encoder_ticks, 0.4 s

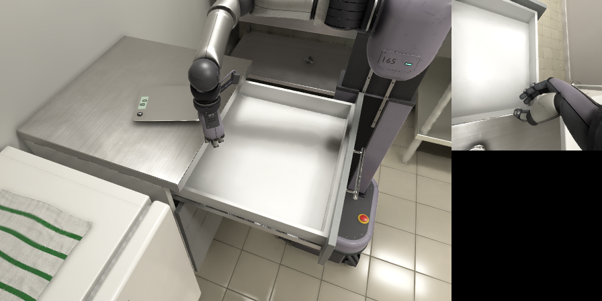R joints 105 85 68 98 -88 -78 -30, 397 -400 201, -38 -37 -85, 63 57 -53, 19, tips 13 24 104, 19 55 105, 5 55 105, -8 34 56. Torso joints 793. Camera 899 -112 810, -57 -29 -77, -40 91 -4
3239,3012,2820,3167,1042,1163,1710,19,13,24,104,19,55,105,5,55,105,-8,34,56,793

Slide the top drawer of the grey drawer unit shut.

3183,2881,2843,3321,1002,1155,1841,12,12,28,104,19,50,106,5,51,105,-8,34,55,793
